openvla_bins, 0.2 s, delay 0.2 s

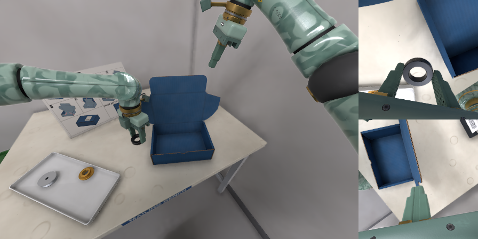R 116 -195 415, -25 62 74, -8 -78 62, 0. L -168 69 484, -5 79 61, 82 38 -42, 50. Base. Head 0 42. Camera 495, 0 -74 -67

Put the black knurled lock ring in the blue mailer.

128 128 128 128 128 128 0 174 123 133 128 128 128 94 128 128 128 128 128
